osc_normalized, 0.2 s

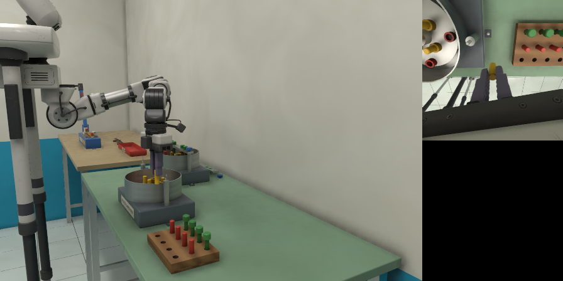R 519 -366 1012, 0 -1 -100, 35 -94 1, 13. Base. Camera 312 -1386 1290, 35 92 -17, 94 -35 1

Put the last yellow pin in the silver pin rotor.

[0.061, 0.281, 0.050, -0.006, -0.003, 0.010, 1.00, 0.000, 0.000, 0.000]
